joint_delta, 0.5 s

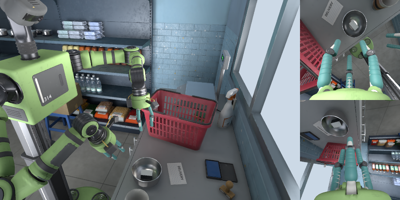R joints 39 33 -44 122 -119 90 -53, 428 -47 211, 17 45 -88, -86 -37 -35, 36. L joints 91 40 -92 108 -95 74 65, 496 94 261, 19 -20 -96, -7 -98 19, 56. Torso joints 885. Camera 733 -531 770, -28 83 -49, 95 32 0

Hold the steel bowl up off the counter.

R529405330332304477405500
